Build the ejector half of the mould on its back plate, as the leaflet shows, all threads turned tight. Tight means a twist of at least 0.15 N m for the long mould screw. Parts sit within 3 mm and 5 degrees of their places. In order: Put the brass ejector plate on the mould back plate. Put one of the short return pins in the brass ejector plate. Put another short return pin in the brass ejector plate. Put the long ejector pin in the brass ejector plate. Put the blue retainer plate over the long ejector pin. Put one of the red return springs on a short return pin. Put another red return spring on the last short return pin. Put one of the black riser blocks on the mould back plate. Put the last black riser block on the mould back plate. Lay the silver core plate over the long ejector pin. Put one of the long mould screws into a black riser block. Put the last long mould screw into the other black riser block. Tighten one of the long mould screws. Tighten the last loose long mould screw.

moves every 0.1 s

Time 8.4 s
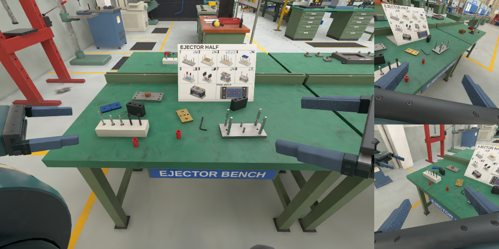C540 R546544306432533565564484575110e619584236 L440562326580532551554500416110e400597245 E522539

hold
B501501501
B502504503
B505507507
B508511511
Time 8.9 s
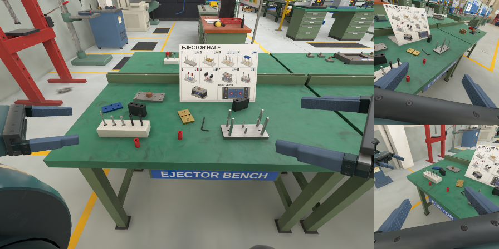C540 R546544306432533565564484575110e619584237 L440562326580532551554500416110e400598245 E522539

B510515515
B512518518
B514521520
B516524523
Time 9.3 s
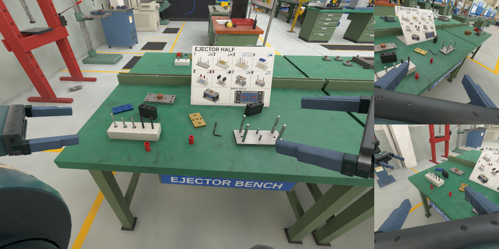C540 R546544306432533565564484575110e619584237 L440562326580532551554500416110e400598245 E522539

B518527526
B520530529
B522533532
B523535534
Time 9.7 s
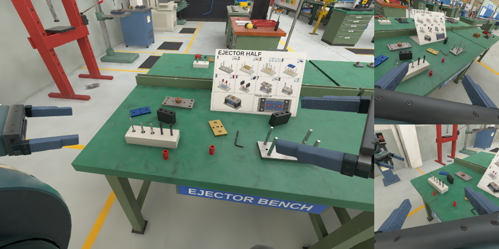C540 R546544306432533565564484575110e617584240 L440562326580532551554500416110e399597245 E522539

B523536535
B524537536
B525538537
B526540538
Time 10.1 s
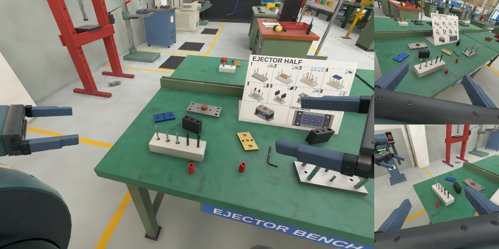C540 R546544306432533565564484575110e619584237 L440562326580532551554500416110e400597245 E522539

B526540538
B526540538
B525540538
B525539538
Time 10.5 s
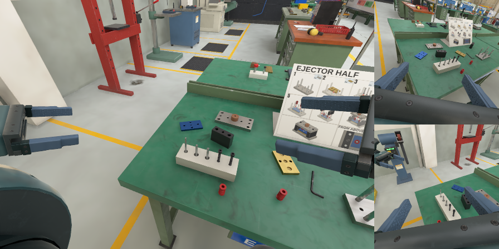C540 R546544306432533565564484575110e618584236 L440562326580532551554500416110e400597244 E522539

B525538537
B524536535
B522535533
B521533532
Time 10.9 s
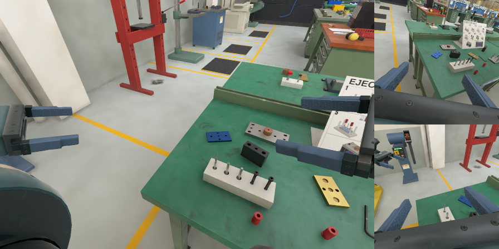C540 R546544306432533565564484575110e619584236 L440562326580532551554500416110e400597244 E522540

B520531530
B519528527
B517525524
B515522522
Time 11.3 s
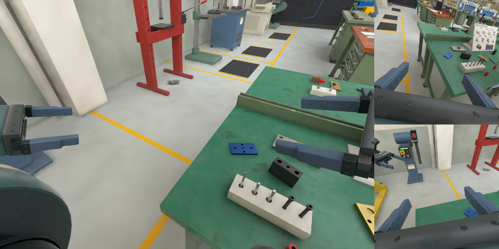C540 R546544306432533565564484575110e619584236 L440562326580532551554500416110e400597244 E522540

B513519519
B510515515
B508512511
B506508508
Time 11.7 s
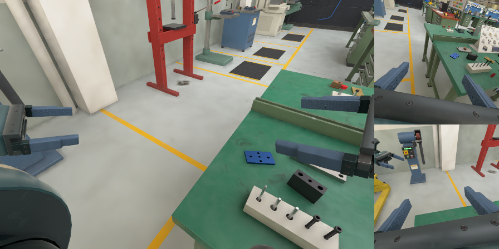C540 R546544306432533565564484575110e619584236 L440562326580532551554500416110e400597245 E522540

B503505505
hold
hold
hold
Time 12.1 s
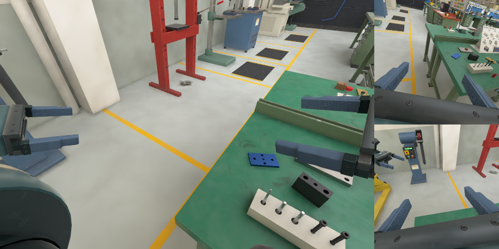C540 R546544306432533565564484575110e619584237 L440562326580532551554500416110e400597245 E522539

hold
hold
hold
E488501
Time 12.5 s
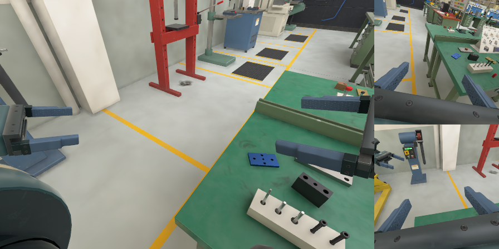C540 R546544306432533565564484575110e619584237 L440562326580532551554500416110e400597244 E522540

E464503
E431506
E399508
E373511
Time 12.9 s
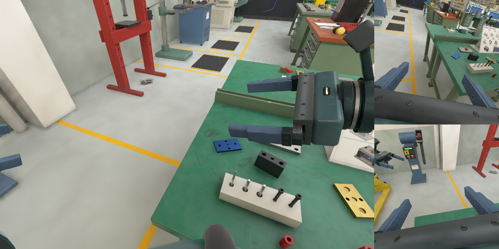C541 R522543316415533542539484591110e611583271 L414562303561532573577500436110e400597213 E505541

E357512
E352513
E359512
E378510
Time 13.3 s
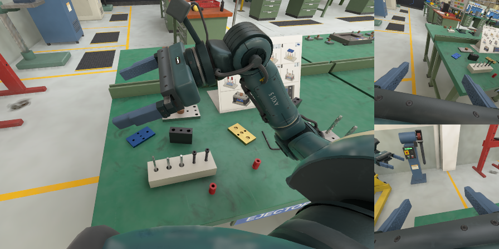C544 R468542311407533485479484596110e567582327 L389560238507532594600500493110e429596157 E469544

E407507
E443504
hold
hold
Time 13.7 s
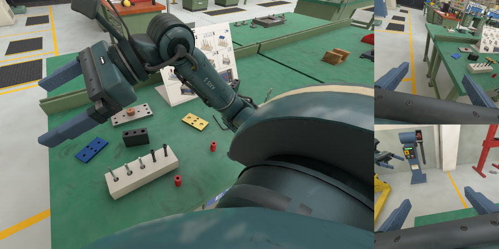C545 R449542299414533462455484588110e541582340 L391560209483532593598500518110e450596141 E455545

hold
hold
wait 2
R506507509499503496466
R513514518498507492500
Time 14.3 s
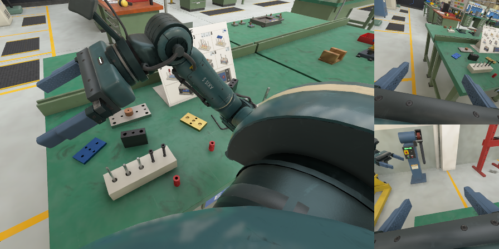C545 R449543301414535462456486588104e542582340 L391560208482532593598500519110e451596140 E454545

R518518525498510489500
R519521529498511487500
R520522530498511486500
R521522530497511486500
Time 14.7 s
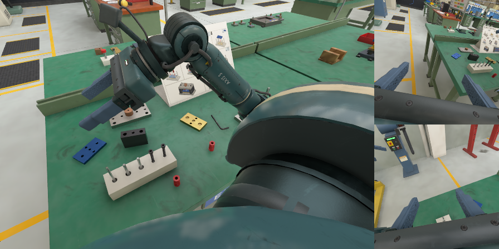C545 R458552312417549474468496595076e555578341 L391560208482532593598500519110e451596140 E454545

R521522530497511486500
R521522529498512486500
R521522529498512486500e522489498
R522521529498511486500e520491497
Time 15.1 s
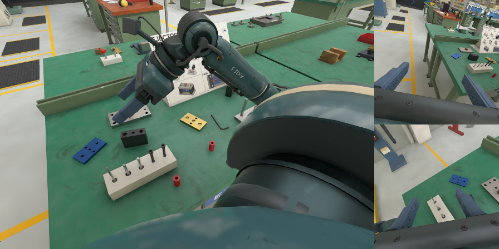C545 R467561325425564486485505599076e566573340 L391560208482532593598500519110e451596140 E454545

R522521530498511486500
R522521530498512487500
R522522529497512487500
R522521529497511486500
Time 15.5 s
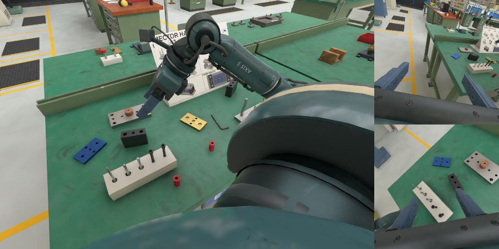C545 R477571338437578494504510599076e574569338 L391560208482532593598500519110e451596140 E454545

R523521529498511486500
R523521529498511486500
R523521528498512486500
R523520529498512486500
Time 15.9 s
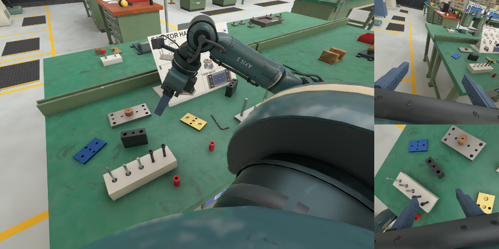C545 R486580350454589500523512597076e578564338 L391560208482532593598500519110e451596140 E454545

R524520529498511486500
R524520528498511487500
R523520528498512487500
R523520528498512486500
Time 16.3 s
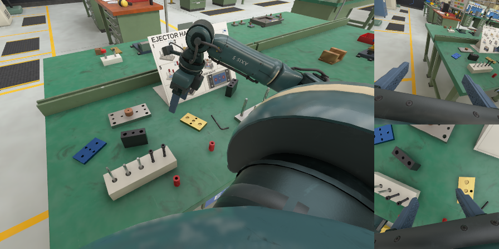C545 R497589362474596502541509591076e579562339 L391560208482532593598500519110e451596140 E454545

R523521528498511486500
R523523527498511487500
R522531525498510488500
R519538522498509490500
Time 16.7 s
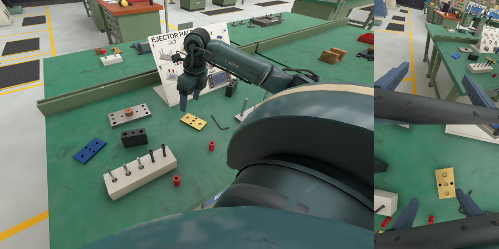C545 R507600374493600501556503583076e576563340 L391560208482532593598500519110e451596140 E454545

R511537514499506493500
R505532506
R501523501
R500513500
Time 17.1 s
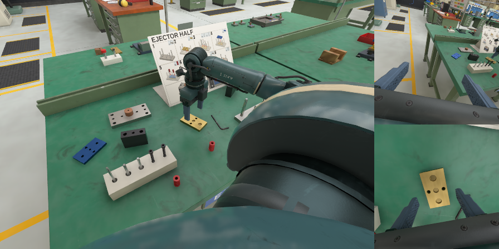C545 R510614377500600500560500580076e574567339 L391560208482532593598500519110e451596140 E454545

R500506500
hold
hold
hold
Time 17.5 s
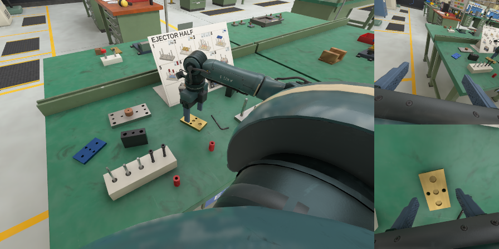C545 R510615377500600500560500580076e575567339 L391560208482532593598500519110e451596140 E454545

R500506499
R501514498500501500500
R501517498
R500515499
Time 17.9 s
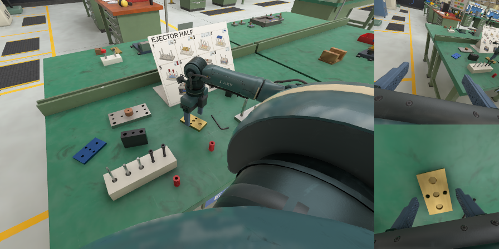C545 R510621377500600500561500579076e575568338 L391560208482532593598500519110e451596140 E454545

R500512500e498508498
R500510500500500499464
R500508499
R500505500
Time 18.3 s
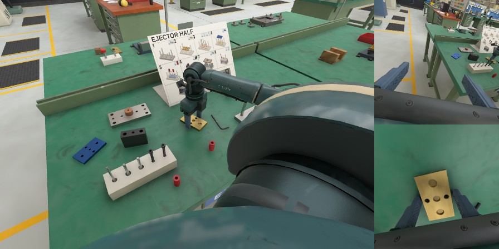C545 R510625377501600500561500579061e574571337 L391560208482532593598500519110e451595140 E454545

hold
hold
hold
hold
Re502495501
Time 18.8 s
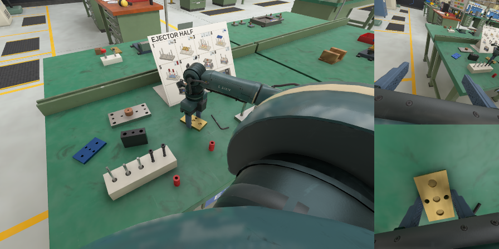C545 R510625377501600500561500579056e574571337 L391560208482532593598500519110e451595140 E454545

Re503488504
Re504483505
Re504482505
R501501500e503483505
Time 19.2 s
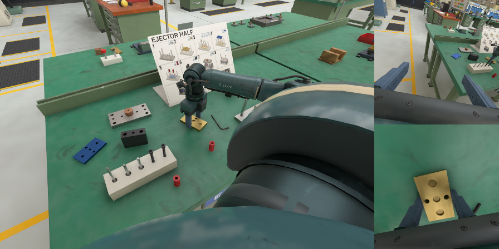C545 R510625377501600500561500579056e575565339 L391560208482532593598500519110e451596140 E454545

Re503485504
Re502488503
hold
R501501500500500500500
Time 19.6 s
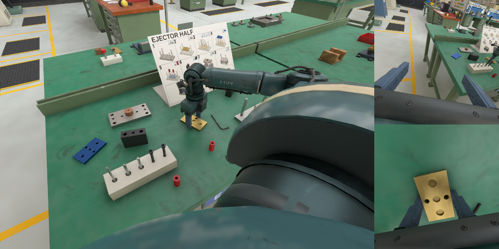C545 R510625377500600500561500579056e576560341 L391560208482532593598500519110e451596140 E454545

hold
hold
R501489500
R503475500
R507459501500497501500
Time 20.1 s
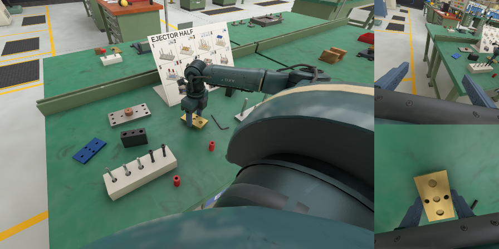C546 R511620376501600500561500579056e577558340 L391560208482532593598500519110e451595140 E454545

R514450502500492500500
R524453504500488500500
R531463505500485500500
R535473506500483500500
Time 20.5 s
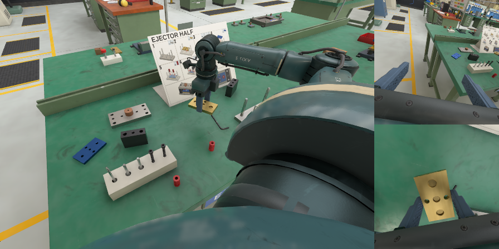C545 R520602378500600500547500588056e585548338 L391560208482532593598500519110e451595140 E454545

R535480506500482500500
R536485506500482500500
R537487506500482499500
R537487506500482499500
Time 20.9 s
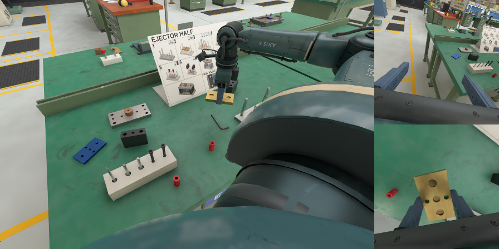C545 R536596381500600500521500598056e593536331 L391560208482532593598500519110e451596140 E454545

R536486506500483500500
R536486505500483500500
R536486505500482499500
R536487506500482499500
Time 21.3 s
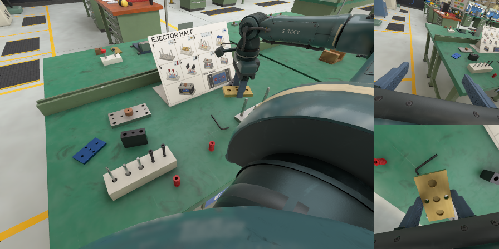C545 R552591383501600500495500600056e598526324 L391560208482532593598500519110e451596140 E454545

R536487506500482500500
R536487506500482500500
R537487505501482499500
R536490505501482499500
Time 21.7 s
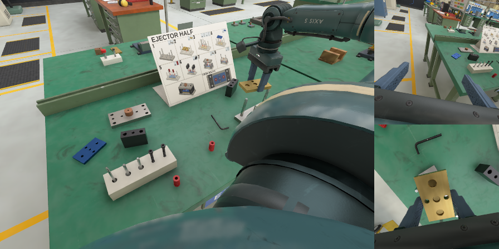C545 R568586386501600501468500595056e601520318 L391560208482532593598500519110e451596140 E454545

R534495505500483500500
R525509504500488500500
R514520502500493500500
R505519501
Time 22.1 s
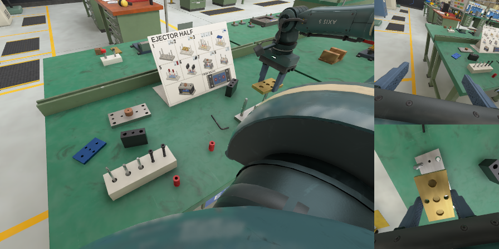C545 R578590388500600501451499587056e602519316 L391560208482532593598500519110e451596140 E454545

R501511500
R499504499
R499500499
hold
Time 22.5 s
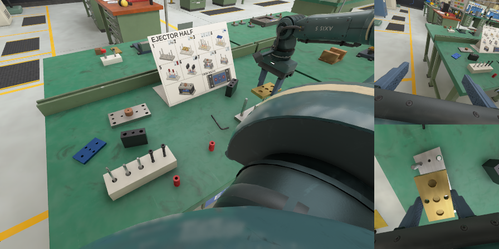C545 R579593388500600501451500587056e602520317 L391560208482532593598500519110e451596140 E454545

hold
R500505500500497500500
R500511500499494500500
R501515500499494500500
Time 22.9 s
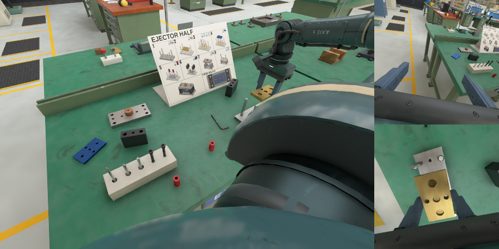C545 R579597388500600500446500584056e602521318 L391560208482532593598500519110e451595140 E454545

R501515500500495500500
R500521500500497500500
R500525500
R500524500
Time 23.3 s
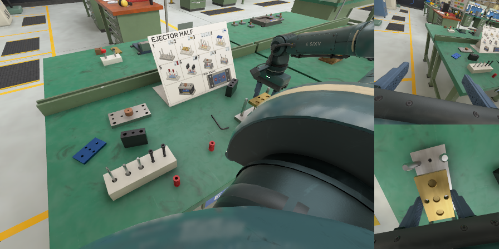C545 R579608388500600500443500582056e601524320 L391560208482532593598500519110e451595140 E454545

R500518500
R500512499
R500510499
R500509500
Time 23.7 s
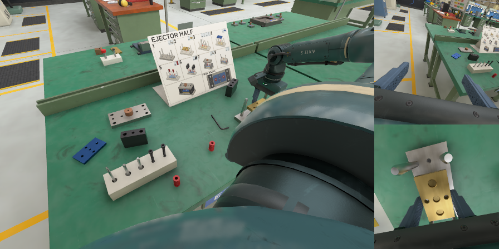C545 R579614388500600500443500582056e600526322 L391560208482532593598500519110e451596140 E454545

R500510500
R500512500
R500513500500500500500
R500510500
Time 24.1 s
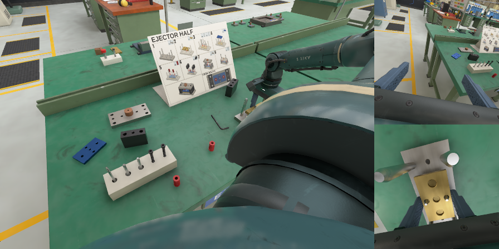C545 R579620388500600499443500582056e599528324 L391560208482532593598500519110e451596140 E454545

R501506500
hold
hold
hold
R500500500500500500510
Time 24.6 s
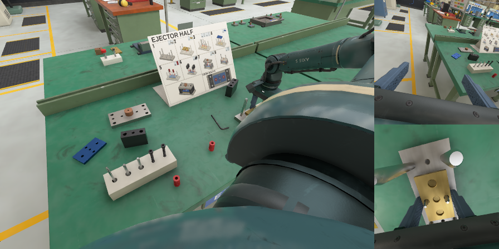C545 R579621388500600500443500582056e599529325 L391560208482532593598500519110e451596140 E454545

R500500500500500500508
hold
hold
R500494500
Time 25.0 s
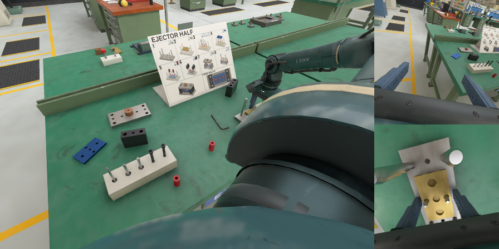C545 R579621388500600500443500582064e599529325 L391560208482532593598500519110e451596140 E454545

R500482500
R498467499e507491489
R496456497
R489453493499500501500
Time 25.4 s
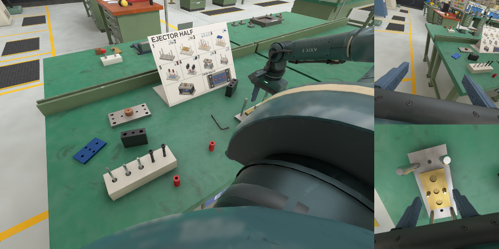C545 R578608388500600500443500582064e601525321 L391560208482532593598500519110e451596140 E454545

R479457486498500502500
R468467479497500504460
R460480474496500505500
R455491472496500505500
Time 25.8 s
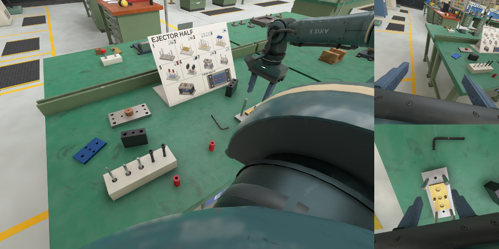C545 R566594380495600496443500582054e603520316 L391560208482532593598500519110e451596141 E454545

R453497471496500505500
R453499470496500506500e500505502
R453499470496500506500e500509504
R454499471496500506500e497507507
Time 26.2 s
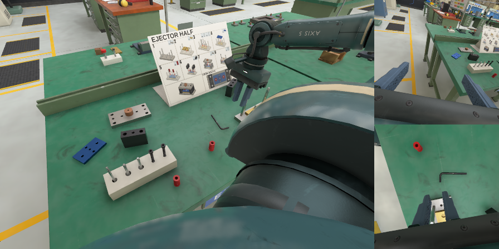C545 R545592367487599491443500582024e603521317 L391560208482532593598500519110e451595140 E454545

R454498471496500505500e495508510
R453498470496500505500e494512513
R453498471496500506500
R453499471496500506500
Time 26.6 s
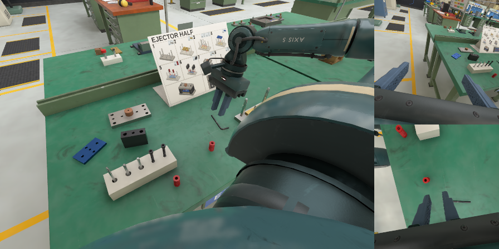C545 R525591354480597486443500582024e600526322 L391560208482532593598500519110e451596140 E454545

R453499470496500505500
R454499470496500505500
R454498471496500506500
R454498471497500506500
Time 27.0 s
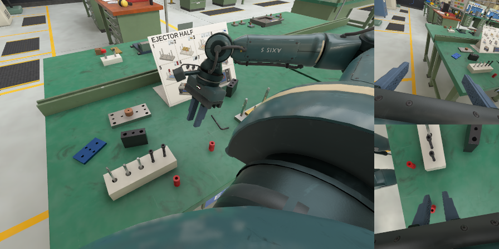C545 R505591341473594480443500582024e593536331 L391560208482532593598500519110e451596140 E454545

R454498471497500505500
R454498471496500505500
R453498471496500506500
R454498471496500506500e460528518
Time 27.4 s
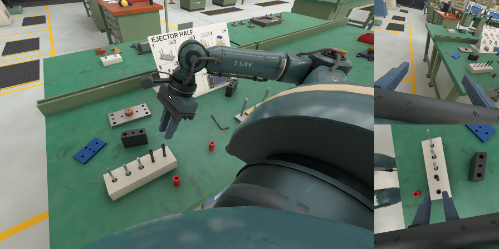C545 R485590328465591476443500582024e579551341 L391560208482532593598500519110e451596140 E454545

R454498471496500505500e457525516
R454500471497500505500
R455503471497500505500
R464510477497500505500
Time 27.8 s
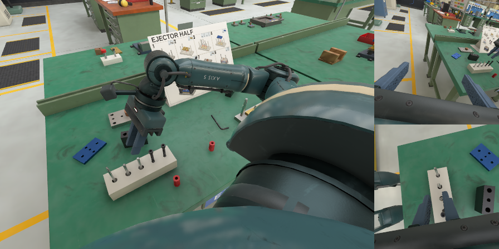C545 R465590316459587471443500582024e559562347 L391560208482532593598500519110e451596140 E454545

R479521487
R492524495
R498518499500500501500
R500510500
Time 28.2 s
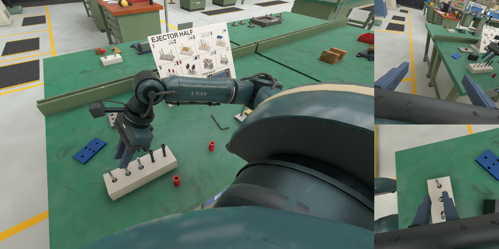C545 R459598312457585470443500582024e555567346 L391560208482532593598500519110e451596140 E454545

hold
hold
hold
R498508502
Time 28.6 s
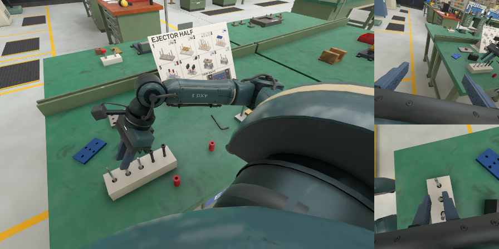C545 R459599312456585470443500582024e555568346 L391560208482532593598500519110e451596140 E454545

R497517504500499500500
R498519503
R500516501
R500512500
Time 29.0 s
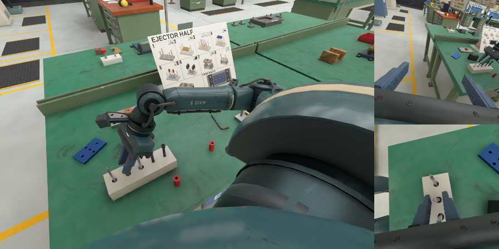C545 R458607313457585469442500582024e556570345 L391560208482532593598500519110e451596140 E454545

R500508500
hold
hold
R500500500500500500476
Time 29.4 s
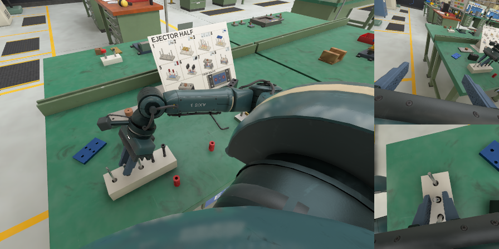C545 R458608313457585469442500582024e556571344 L391560208482532593598500519110e451596140 E454545

hold
hold
hold
hold
